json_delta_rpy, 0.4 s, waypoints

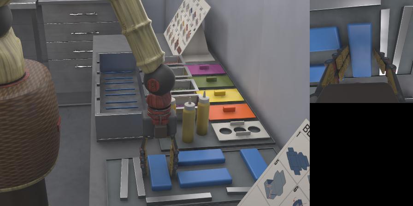R 519 -276 31, 1 -1 -100, -100 -2 -1, 66. Base. Camera 424 -1225 749, 8 88 -47, 100 -8 1

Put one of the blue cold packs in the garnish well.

{"arm": {"position": {"x": 0.4, "y": -0.5, "z": -0.1}, "rotation": {"roll": 0.4, "pitch": -0.1, "yaw": -0.5}, "grip": 0.38}, "base": {"forward": 0.9, "left": -0.4, "turn_left": 0.0}}
